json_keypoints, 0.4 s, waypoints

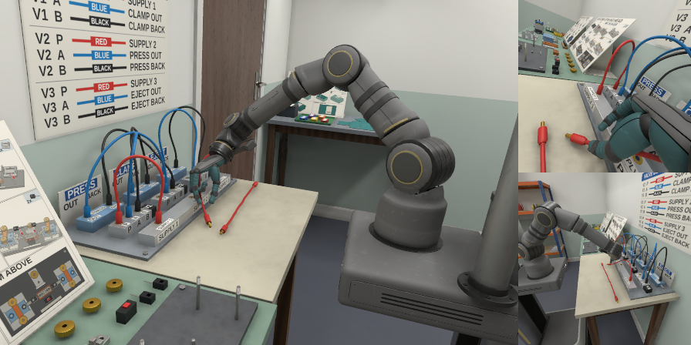R 514 20 51, -24 38 -89, 68 72 13, 9, tips 13 24 104, 13 55 105, 6 37 62. Base. Camera 173 791 402, 25 -92 -31, -96 -29 7
{"arm": {"points": [542.1, -25.8, 158.1, 503.5, 9.3, 49.1, 523.7, 30.6, 52.8], "thumb": [12.7, 23.8, 104.3], "index": [12.8, 55.0, 105.4], "middle": [5.7, 36.9, 62.4]}, "base": [0.0, 0.0, 0.000]}

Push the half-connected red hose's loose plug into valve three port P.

{"arm": {"points": [536.8, -20.7, 135.7, 498.4, 15.8, 27.0, 519.2, 36.9, 30.8], "thumb": [12.6, 24.0, 104.4], "index": [12.8, 55.2, 105.4], "middle": [5.7, 36.8, 61.9]}}
